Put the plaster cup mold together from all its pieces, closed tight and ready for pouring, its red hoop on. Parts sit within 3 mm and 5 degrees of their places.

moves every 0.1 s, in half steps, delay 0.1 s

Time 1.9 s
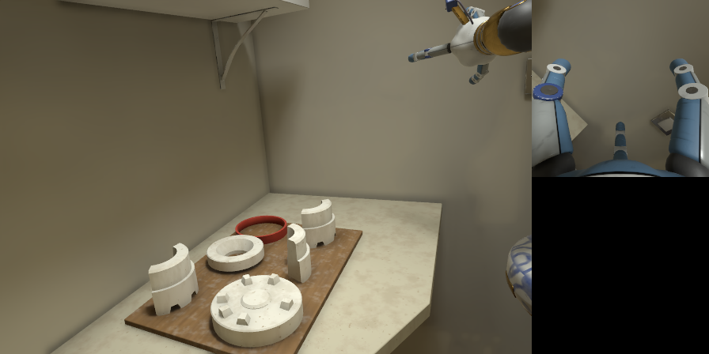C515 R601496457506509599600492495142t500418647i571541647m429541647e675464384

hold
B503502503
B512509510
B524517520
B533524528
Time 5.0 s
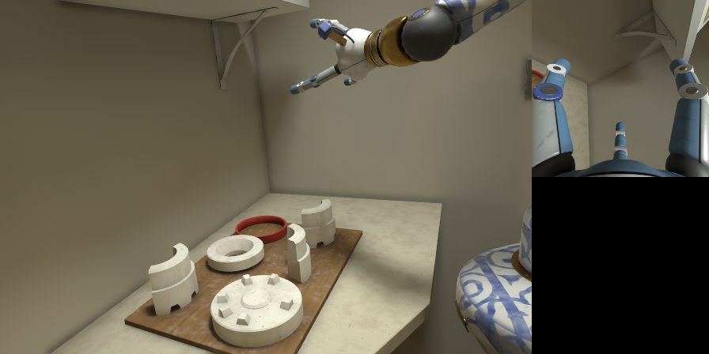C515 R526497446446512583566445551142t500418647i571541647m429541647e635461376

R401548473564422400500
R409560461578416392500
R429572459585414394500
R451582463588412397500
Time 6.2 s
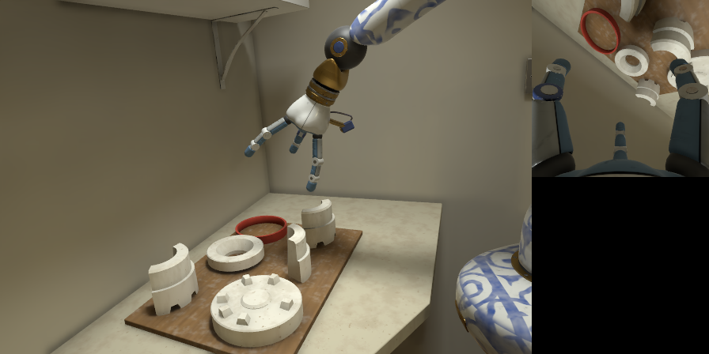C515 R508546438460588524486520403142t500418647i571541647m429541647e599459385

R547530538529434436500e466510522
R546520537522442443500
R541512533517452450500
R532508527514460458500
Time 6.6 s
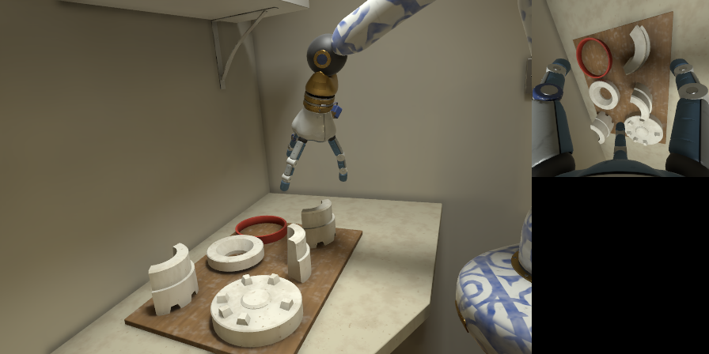C515 R518552445485595529538533414142t500418647i571541647m429541647e594461389

R526504523509470468500
R517502517505480479500
R509500510503488489500
hold
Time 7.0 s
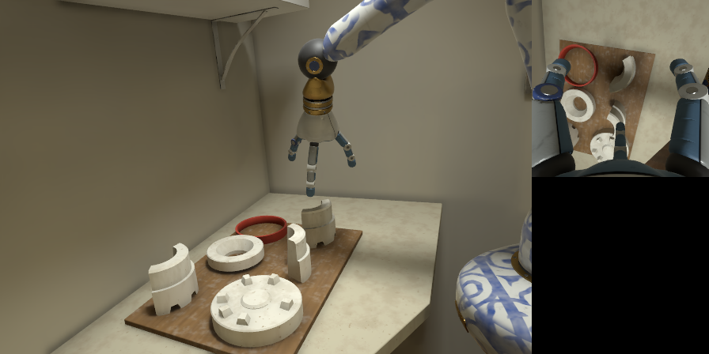C515 R524553450500594533565525428142t500418647i571541647m429541647e590462390

R500500500500500497500
hold
hold
R501512499t500503500i498499500m502499500
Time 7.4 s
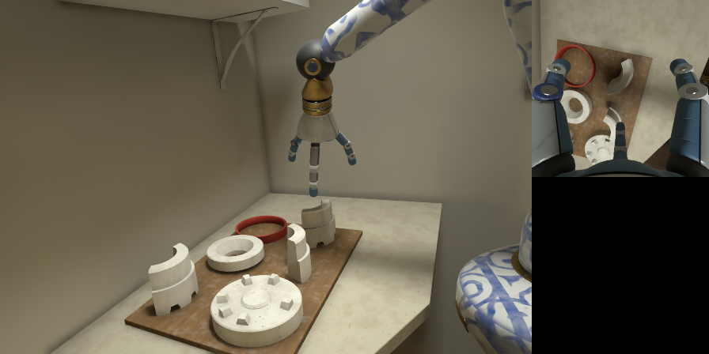C515 R525553451502594534567524430142t500418647i571541647m429541647e589462391

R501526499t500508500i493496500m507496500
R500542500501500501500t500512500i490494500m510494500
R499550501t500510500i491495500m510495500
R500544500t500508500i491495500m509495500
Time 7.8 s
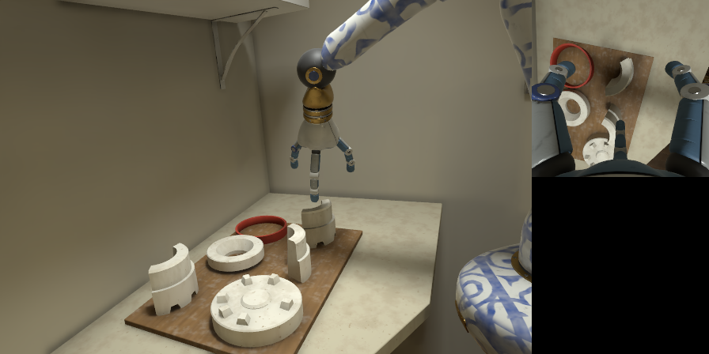C515 R525559451502594534567524430131t500426647i564537647m436537647e588463391

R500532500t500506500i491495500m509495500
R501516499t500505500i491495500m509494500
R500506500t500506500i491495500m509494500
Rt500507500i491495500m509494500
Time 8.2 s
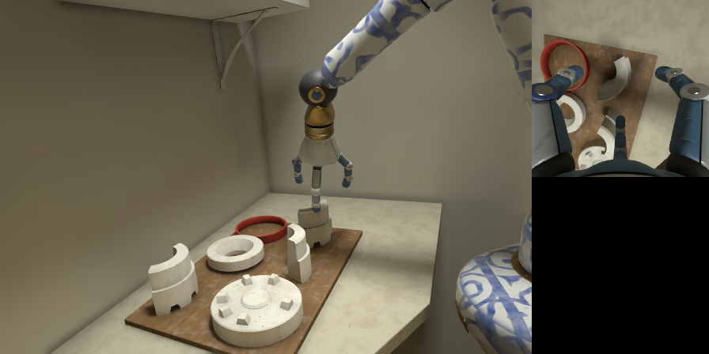C515 R525566451502594535567525430108t500436647i553530647m448530647e585464393

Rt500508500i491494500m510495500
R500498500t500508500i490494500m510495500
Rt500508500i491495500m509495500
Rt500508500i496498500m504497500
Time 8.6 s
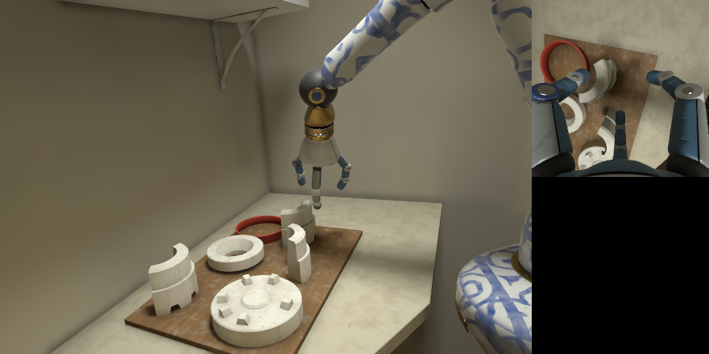C515 R525566451501594535567525430081t500446647i540523647m460523647e585464393

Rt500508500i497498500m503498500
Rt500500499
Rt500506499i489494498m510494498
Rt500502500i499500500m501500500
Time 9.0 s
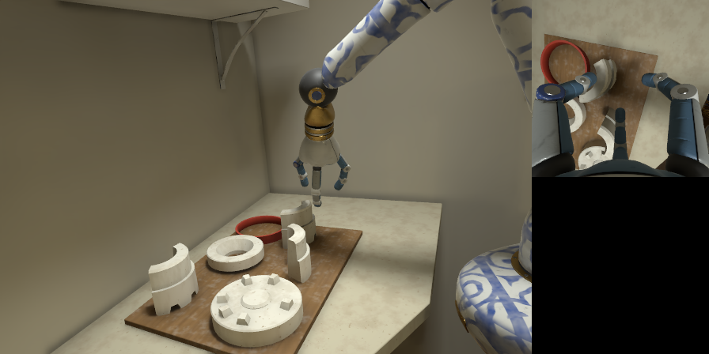C515 R525566451501594535567525430071t500453647i536521647m464520647e585464393

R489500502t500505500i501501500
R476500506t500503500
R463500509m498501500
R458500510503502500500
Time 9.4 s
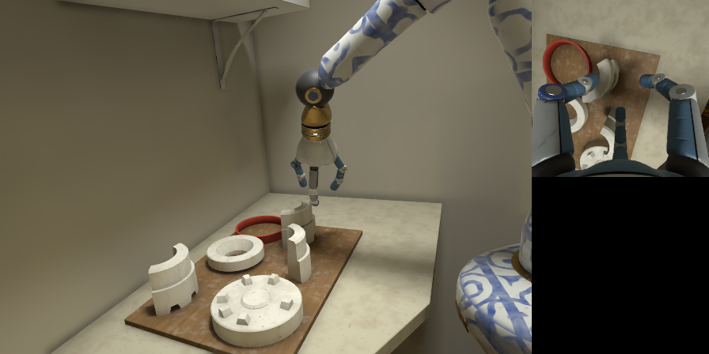C515 R522566451501594535567525430065t500458646i535520647m466520647e583465393

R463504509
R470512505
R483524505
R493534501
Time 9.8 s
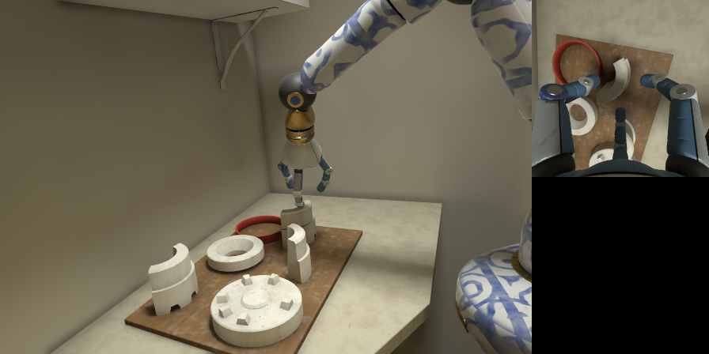C515 R515567453502593535566525429066t500459646i535520647m465520647e577468396

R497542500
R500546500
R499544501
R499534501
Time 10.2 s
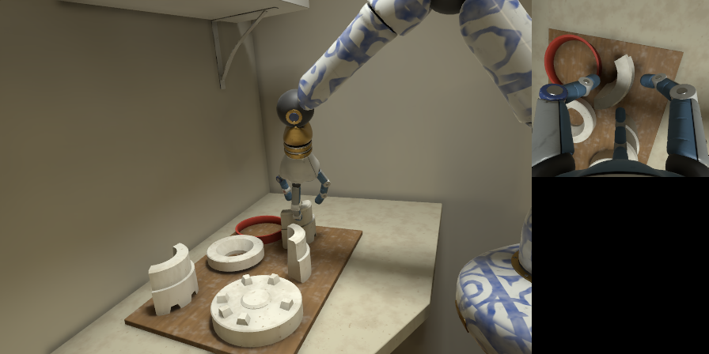C515 R514576453502593536566525429066t500459646i535520647m465520647e572471397

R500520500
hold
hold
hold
